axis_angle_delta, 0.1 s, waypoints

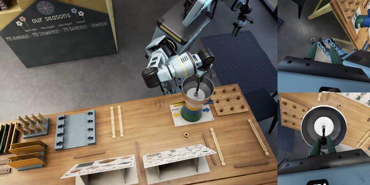R 359 -308 410, 0 0 -100, -18 -98 0, 21. L 299 406 217, 5 -56 -83, -31 -80 52, 42. Base. Camera 634 -1099 1469, -41 39 -83, 77 63 -8

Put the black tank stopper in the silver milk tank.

right position: 0.0 0.0 -1.2; rotation: -0.69 0.00 0.72 0.7; gripper: 1.6
left position: 0.0 0.0 0.1; rotation: -0.52 0.57 0.64 0.4
base: 0.0 0.0 0.0
